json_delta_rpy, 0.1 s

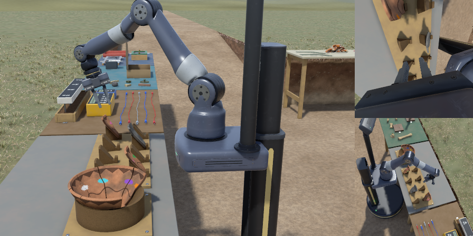R 458 -233 212, -32 12 -94, -94 -18 30, 30. Base. Camera 278 1383 623, -8 -96 -29, -100 8 0

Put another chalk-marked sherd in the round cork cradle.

{"arm": {"position": {"x": 8.4, "y": -23.9, "z": -5.8}, "rotation": {"roll": -1.9, "pitch": 1.6, "yaw": -1.2}}}
